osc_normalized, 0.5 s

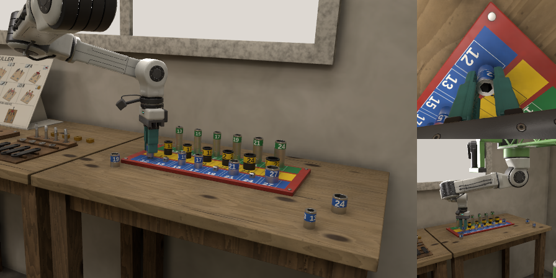R 758 123 34, 0 0 -100, 64 77 0, 22. Base. Camera -248 -522 356, 88 40 -24, 42 -91 4

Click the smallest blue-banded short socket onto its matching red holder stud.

[0.000, 0.000, -0.077, 0.000, 0.000, 0.000, 1.00, 0.000, 0.000, 0.000]
